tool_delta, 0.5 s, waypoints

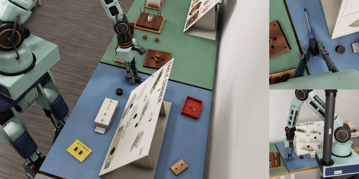R 57 869 838, 24 97 -8, -31 -1 -95, 32. Base. Camera 1750, 6 76 65, 100 -7 0

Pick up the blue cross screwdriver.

R511507459485496478468 B500500500
